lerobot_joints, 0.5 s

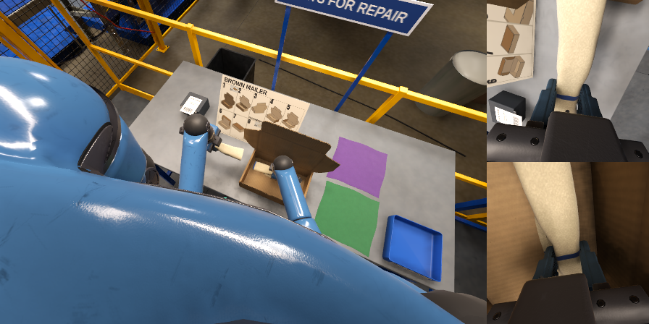R joints -34 6 76 -7 -72 -54, 449 4 22, 22 0 -98, 98 1 22, 33. L joints 17 -12 129 4 -102 -105, 386 293 208, 26 0 -97, -96 -1 -26, 32. Torso joints 791. Base. Camera 85 25 913, 36 17 -92, 42 -91 0
{"right_j1.pos": -34.4, "right_j2.pos": 6.4, "right_j3.pos": 75.9, "right_j4.pos": -7.5, "right_j5.pos": -71.8, "right_j6.pos": -54.5, "right_grip.pos": 36, "left_j1.pos": 17.3, "left_j2.pos": -12.5, "left_j3.pos": 129.3, "left_j4.pos": 4.5, "left_j5.pos": -102.2, "left_j6.pos": -105.3, "left_grip.pos": 34, "t1.pos": 791.4, "forward.pos": 0.0, "left.pos": 0.0, "turn_left.pos": 0.0}

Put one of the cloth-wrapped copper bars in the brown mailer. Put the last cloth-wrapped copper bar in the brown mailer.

{"right_j1.pos": -34.6, "right_j2.pos": 6.2, "right_j3.pos": 75.9, "right_j4.pos": -7.6, "right_j5.pos": -71.5, "right_j6.pos": -54.2, "right_grip.pos": 48, "left_j1.pos": 17.2, "left_j2.pos": -12.7, "left_j3.pos": 129.4, "left_j4.pos": 4.5, "left_j5.pos": -101.9, "left_j6.pos": -105.3, "left_grip.pos": 24, "t1.pos": 799.4, "forward.pos": 0.0, "left.pos": 0.1, "turn_left.pos": 0.0}
